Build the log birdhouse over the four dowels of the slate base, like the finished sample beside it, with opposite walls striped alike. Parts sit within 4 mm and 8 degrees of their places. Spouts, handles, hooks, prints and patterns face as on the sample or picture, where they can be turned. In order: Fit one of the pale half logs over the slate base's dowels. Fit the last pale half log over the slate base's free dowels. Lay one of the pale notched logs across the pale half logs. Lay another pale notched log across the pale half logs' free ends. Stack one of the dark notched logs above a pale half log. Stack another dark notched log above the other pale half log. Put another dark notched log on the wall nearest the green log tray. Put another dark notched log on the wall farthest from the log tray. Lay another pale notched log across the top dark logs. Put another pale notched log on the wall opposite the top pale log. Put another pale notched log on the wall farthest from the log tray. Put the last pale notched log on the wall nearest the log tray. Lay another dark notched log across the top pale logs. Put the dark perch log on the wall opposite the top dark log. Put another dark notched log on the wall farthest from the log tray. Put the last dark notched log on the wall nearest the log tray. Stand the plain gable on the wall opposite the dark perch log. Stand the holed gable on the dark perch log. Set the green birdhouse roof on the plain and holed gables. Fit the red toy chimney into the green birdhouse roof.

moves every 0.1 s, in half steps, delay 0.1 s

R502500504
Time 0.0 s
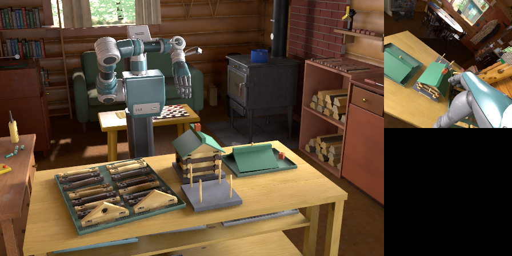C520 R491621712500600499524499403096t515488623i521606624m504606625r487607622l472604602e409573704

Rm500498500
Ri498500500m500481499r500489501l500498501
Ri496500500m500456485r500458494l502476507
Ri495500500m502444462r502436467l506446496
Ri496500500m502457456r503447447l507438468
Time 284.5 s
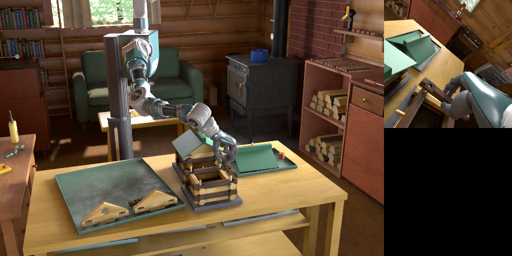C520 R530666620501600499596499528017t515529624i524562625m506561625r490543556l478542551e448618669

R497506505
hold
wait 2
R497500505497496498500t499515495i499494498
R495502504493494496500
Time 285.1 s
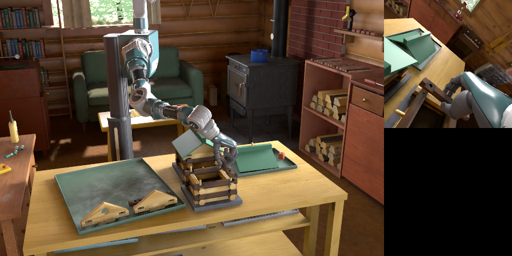C520 R530667620501600499596499528017t515529624i524562625m506561625r490543556l478542551e449619670

R495504504490494493500
R495504504490496493500
R495506504493498496500
R497508505497498498500
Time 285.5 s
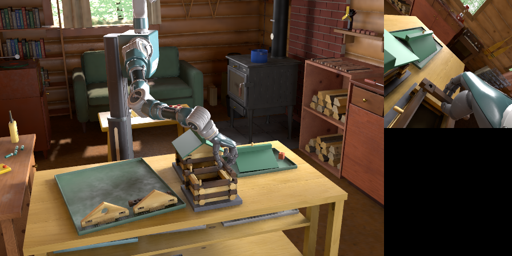C520 R530668619505600494595497532017t514529624i523562625m506561625r490543556l478542551e447620670

R497510505
R497510505
Rm500490496
hold
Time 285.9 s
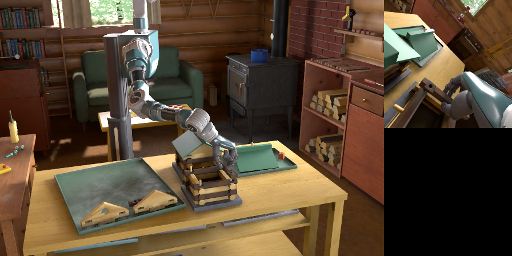C520 R530670619506600492594497533017t514529624i523562625m506561625r490543556l478542551e447621670

hold
R495492504
R497486505
R497482505
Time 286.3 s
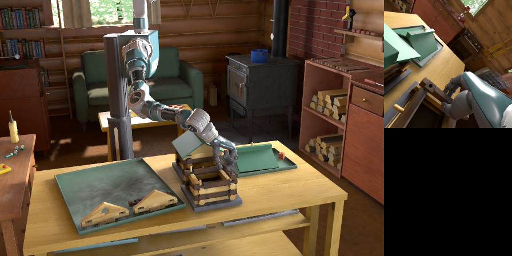C520 R530670619506600492594497533017t514529624i523561625m506561625r490543556l478542551e447621670

R497484505
R497488505
hold
hold
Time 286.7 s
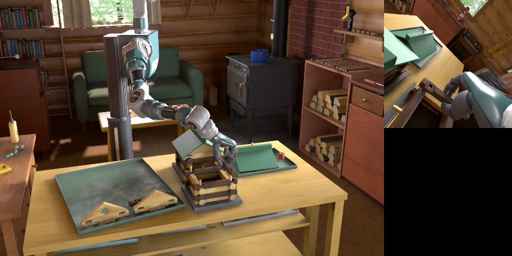C520 R530667619506600492594497533017t514529624i523561625m506561625r490543556l478542551e446620670

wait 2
R494500506499502497500
R496504507499506497500
R494508506t501515496i499495499m500490495
R497510505498504499500
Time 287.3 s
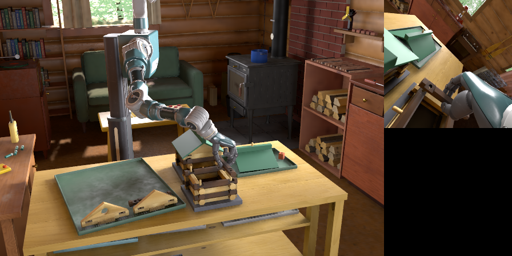C520 R530668619507599492595496531017t514529624i523561625m507561625r490543556l478542551e445621670

R497512505
R497512505
hold
hold
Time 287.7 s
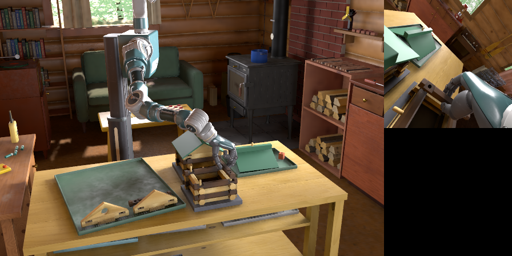C520 R530671619507599492595496530017t515529624i523561625m507561625r490543556l478542551e445622670

hold
hold
R495500504
R495504504500498500500
R497506505
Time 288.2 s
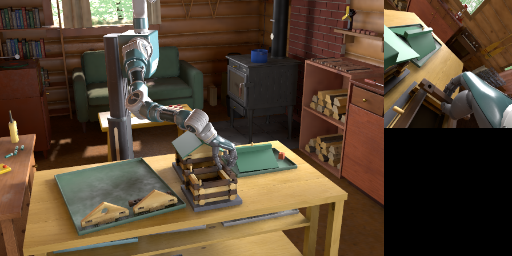C520 R530671619507599492595496530017t515529624i523561625m507561625r490543556l478542551e445622670

hold
hold
hold
hold
hold
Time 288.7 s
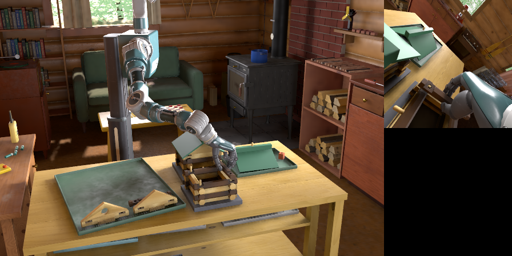C520 R530672619507599492595496531017t515529624i523561625m507561625r490543556l478542551e445622671

R492498505
hold
R492498505
hold
hold
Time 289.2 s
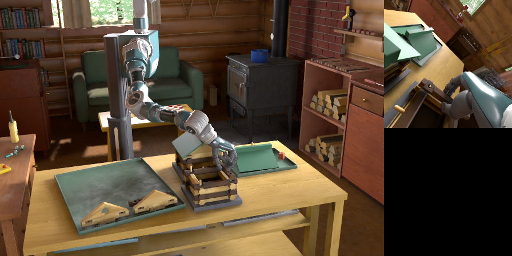C520 R530672619507599492595496531017t515529624i523562625m507561625r490543556l478542551e445622671

R492504505
R491512506
R491516506
R492516505
R492512505
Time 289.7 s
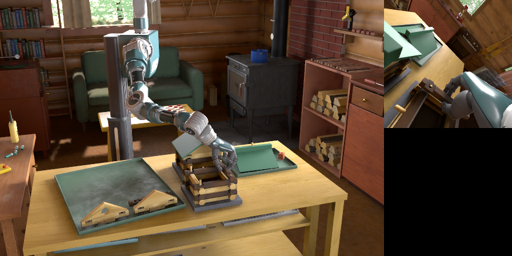C520 R530673619508599492595495531017t515530624i523562625m507562625r490543556l478542551e445623671

R492508505
hold
hold
hold
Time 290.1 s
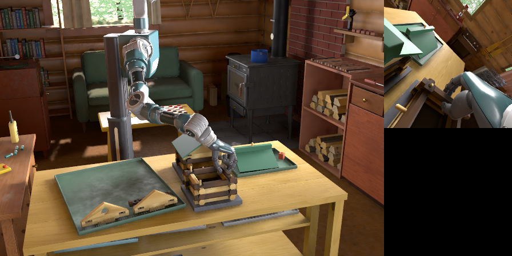C520 R530675619508599492595495531017t515530624i523562625m508562625r490543556l478542551e445623671

R491498506t501514496m498488495
R491494506
R492494505
hold
R492496502
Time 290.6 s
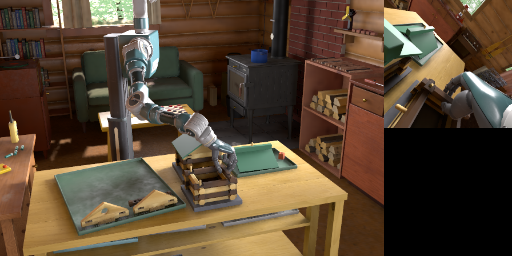C520 R530674619507599492595495531017t515530624i523563626m506562625r490543556l478542551e445623671

R492500502
R493502503
R492504505
hold
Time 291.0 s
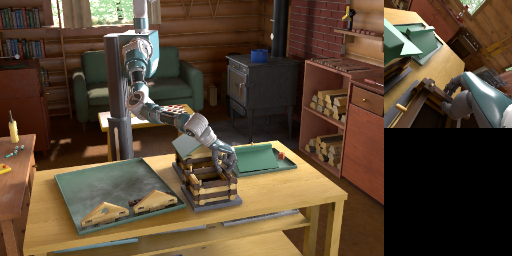C520 R530674619508599492595495531017t515531624i523563626m506562625r490543556l478542551e445623671

R492504505
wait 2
R492496505
R492492505
R493492503
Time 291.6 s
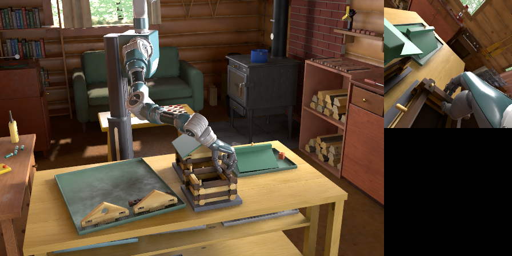C520 R530674619507599492595495531017t515531624i523563626m506562625r490543556l478542551e445623671

R494494501
hold
R494500501
R493504503
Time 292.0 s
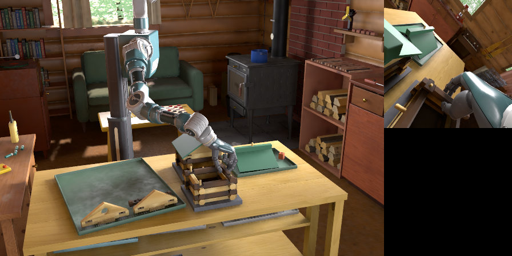C520 R530674619507599492595495531017t515530624i523563626m506562625r490543556l478542551e445623671

R492506505
Rt501513497i499493498m499487494
R492504505
hold
hold
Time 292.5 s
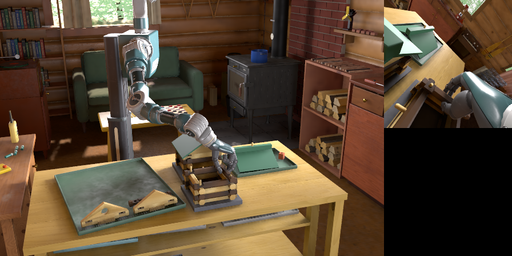C520 R530675619508599492595495531017t514530624i523563626m506562625r490543556l478542551e446623671

R492496505
R492490505
R493492507
hold
R492496509
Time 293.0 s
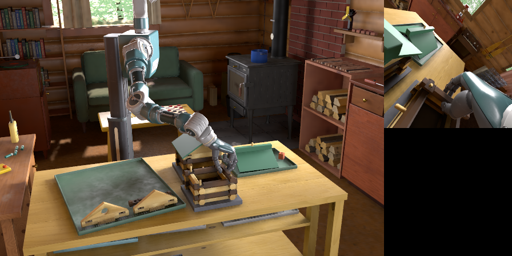C520 R530674619507599492595496531017t514530624i523563626m506562625r490543556l478542551e445623671

R492500509
R494504506
R493508503
R493508503
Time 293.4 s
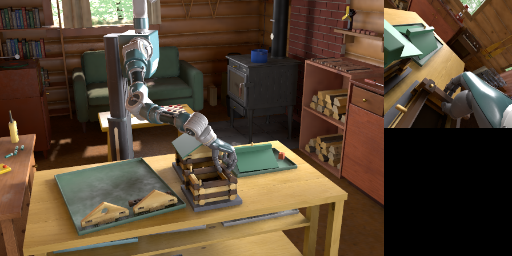C520 R530674619507599492595495531017t514530624i523563626m505562625r490543556l478542551e445623671

hold
hold
hold
R492492505
R492480505
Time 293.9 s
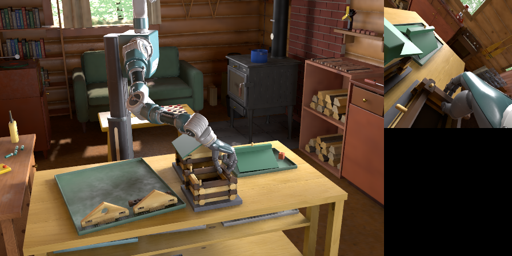C520 R530675619507599492595495531017t514530624i523563626m506562625r490543556l478542551e445623671

R493468503
R492464505
R494466506
R494472506
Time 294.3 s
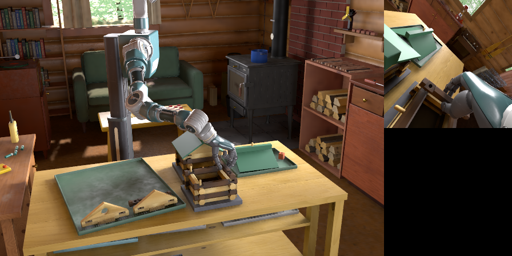C520 R530670619507599492595496531017t515530625i523562625m505561625r490543556l478542551e444622670

R497482505t500515495m500490495
hold
hold
R497498505
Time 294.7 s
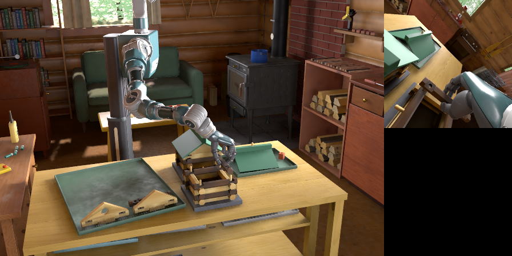C520 R529666619507599492595496531017t515529625i523562625m506560624r490543556l478542551e443621669

R497498505
hold
hold
R499502504502496504500
R502504504505494508500
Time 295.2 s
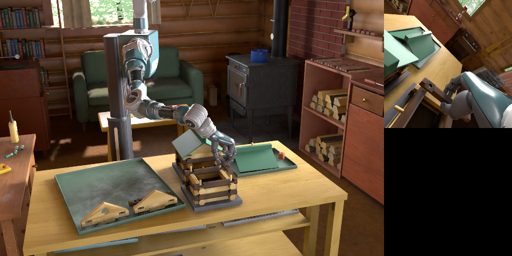C520 R529666619507599492595496531017t515528624i523561625m506560624r490543556l478542551e443621669

R504504505505492510500t499516495i500495498m500491496
R501502506503494509500
R498500506503496507500
hold
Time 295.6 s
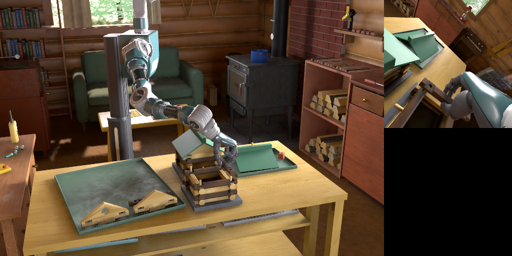C520 R530667619501600496594500535017t515528624i523561625m506560624r490543556l478542551e451618670

R496498507
hold
hold
R496502507496504499500
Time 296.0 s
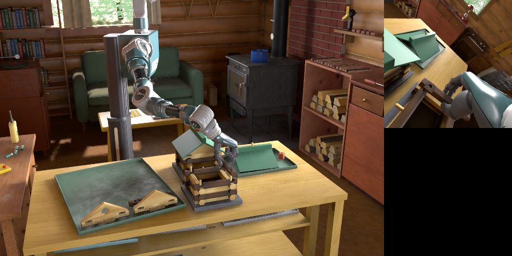C520 R530667619500600496593501536017t515528624i523561625m506560624r490543556l478542551e452617670

R496506507494506498500
R496508507494506498500
R497510505
R497512505498502499500
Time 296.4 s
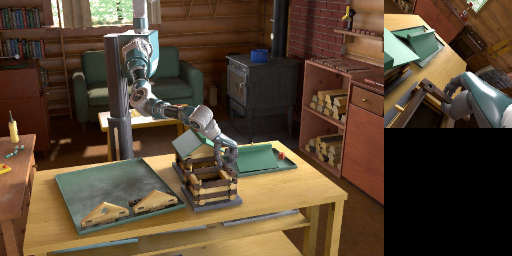C520 R530668619500600493594502533017t515528624i523561625m506560624r490543556l478542551e450619670

R497512505
R496508507
hold
hold
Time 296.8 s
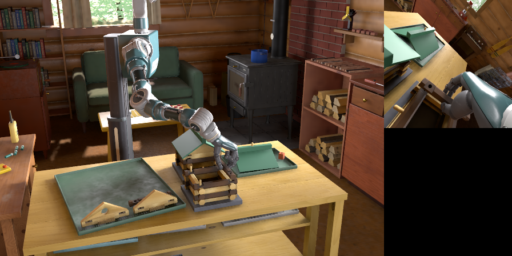C520 R531671619501600493595502533017t515528624i523561625m506560624r490543556l478542551e450620670

hold
R495498504
hold
R494502506
R494504506
R494504506
hold
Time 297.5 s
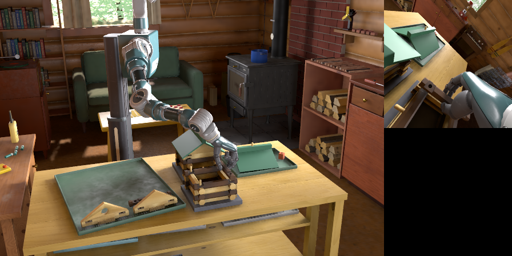C520 R530672619501600493595502533017t515529624i523561625m506560624r490543556l478542551e449620670

hold
hold
R494504506
R494510506
R494514506500498500500
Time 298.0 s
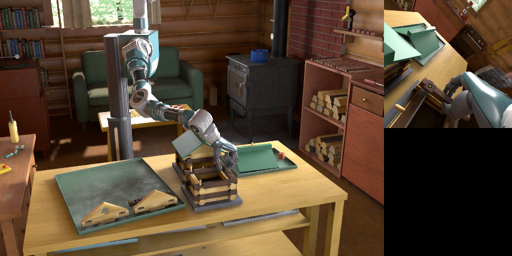C520 R530672619501600493595502532017t515529624i523561625m506560624r490543556l478542551e449620671

R494512506
R494510506
hold
hold
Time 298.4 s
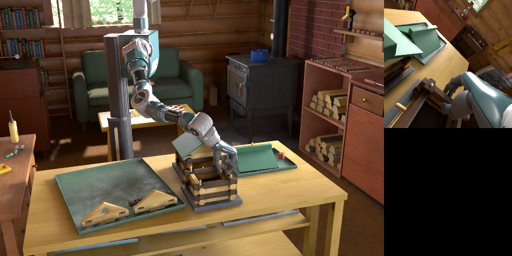C520 R530675619501600493594501533017t515529624i523562625m506560625r490543556l478542551e451621671

hold
Rt500508498i500497499m500495498
R495494504t500499500i500499500m500499500
Ri500501500m500501500
Rt500498500i500502500m500501500
Rt500498500i500502500m500502500
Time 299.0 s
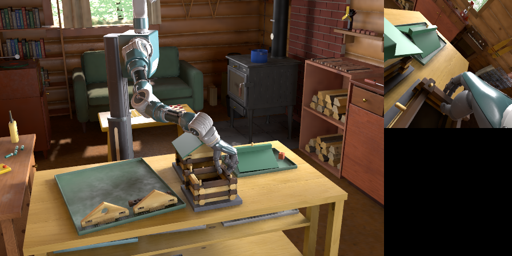C520 R530675619501600493594502533020t515527624i524563625m507562625r490543556l478542551e451621671

R496498507t500497500i500503500m500502500
Rt500498500m500502499
Rt500499500
R496494507m500503500r500499502l500499502
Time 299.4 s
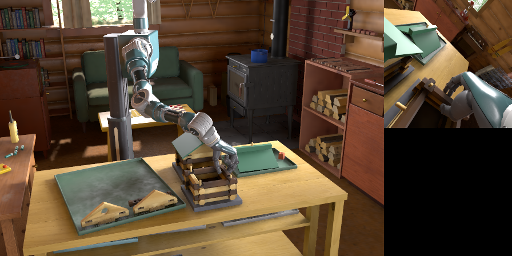C520 R530675619501600493594502533025t515525624i524566625m507565625r490543556l478542551e451621671

R494480506498502499500t500501500i500501500r500498506l501498505
R490468505498504499500r500498504l500499504
R483464504500508500500i500501500r500497504
R477466502500512500500r500498504l500500502e478484486
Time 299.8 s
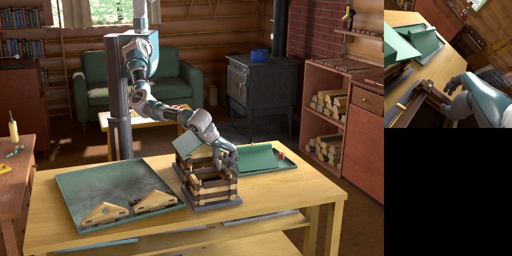C520 R529671619501600493595501532026t515526624i524567625m507567625r490541560l478540555e448620670

R471476500500516500500m500501500
R462486497500520500500
R453496496503524499500r500500502l500500502
R447502494503528499500
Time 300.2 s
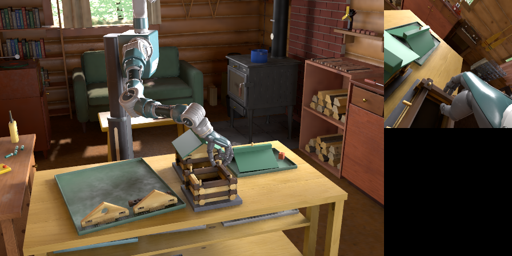C520 R523666618500600493598502520027t515526624i524567625m507568625r490539564l478540557e439618668

R439506494500534500500r500501501
R435508494500538500500r500501501l501500501
R431510493501538498500
R432512491503538499500
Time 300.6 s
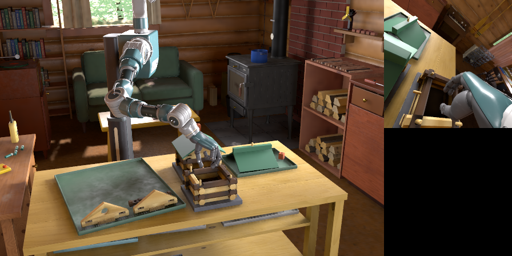C520 R511668615499600495600501495027t515526624i524567625m507568625r490540565l479540558e424618668

R432514491503538499500l500499501
R433514492503538499500
R433514492501538498500
R434512491500538500500
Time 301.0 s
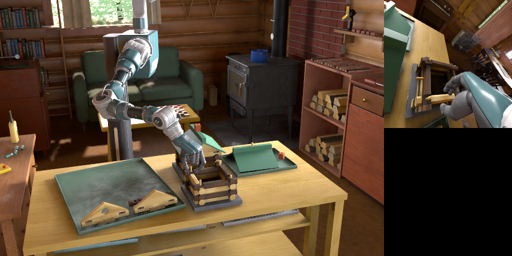C520 R496670613499600497595500467027t515526624i524567625m507568625r490540566l479539559e411621672

R434512491500538500500
R434512491503538499500
R436514492503538499500
R436514492501538498500
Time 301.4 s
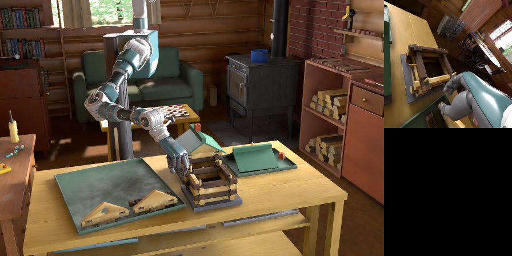C520 R482673610499600499582500442027t515526624i524567625m507568625r490540566l479539560e401625679

R436514492501538498500
R437512490501536498500
R442512491500534500500
R451516492500530500500
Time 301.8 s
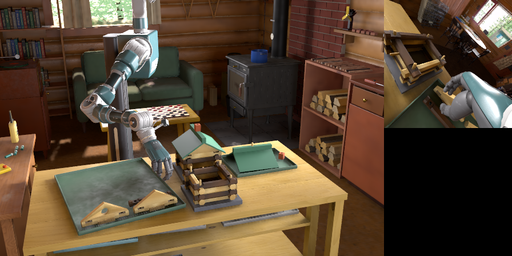C520 R468675608501600500563499422027t515526624i524567625m507568625r490540566l479539560e394630685

R458522494500526500500
R467526495500520500500
R475532498500516500500
R482536498500512500500e509506501
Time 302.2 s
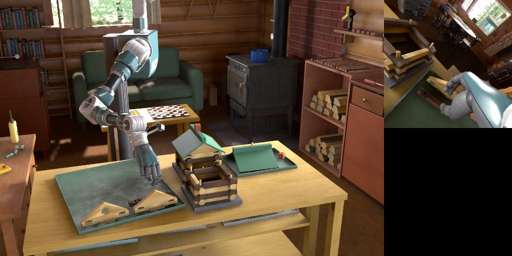C520 R460680606501600500549499413027t515526624i524567625m507568625r490540566l479539560e392633690

R490538501
R497532501500502500500
R501520503500502500500
R502508504
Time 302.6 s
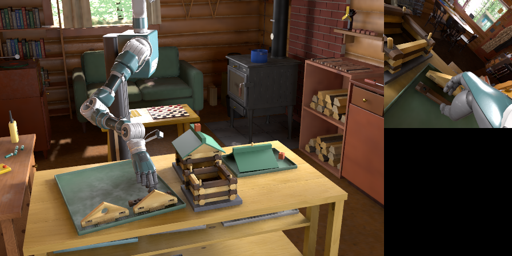C520 R457687605501600500545500410027t515526624i524567625m507568625r490540566l479539560e392635692

hold
hold
hold
R502512501
R500524500
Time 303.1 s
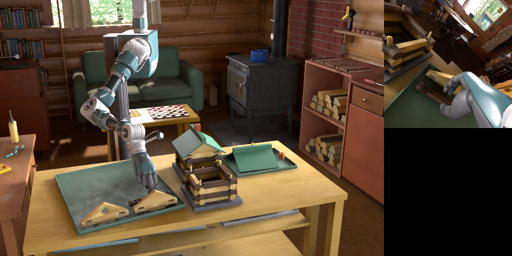C520 R457687605501600500544499410027t515526624i524567625m507568625r490540566l479539560e392636693

R502528501
R503524502
R503524502
R502524504
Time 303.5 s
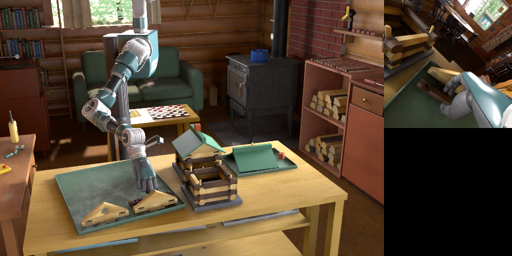C520 R457693605501600500544500410027t515526624i524567625m507568625r490540566l479539560e393637693

R501518506
R500510507
R498504511
R496502517
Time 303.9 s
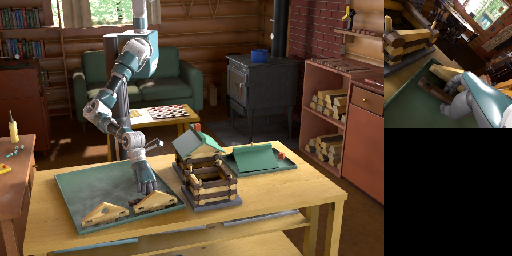C520 R457696605501600500544500410027t515526624i524568625m507568625r490540566l479539560e394638694

R497500515
R499500509
hold
hold
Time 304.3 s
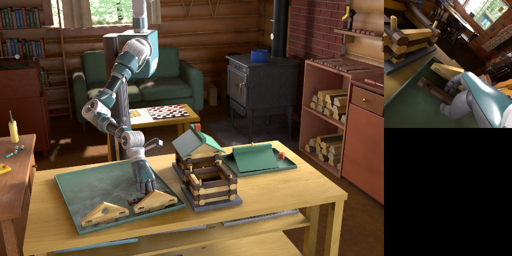C520 R456696607501600500544500410027t515526624i524568625m507568625r490540566l479539560e393638695

hold
R507500504500496500500
R511500502500494500500
hold
hold
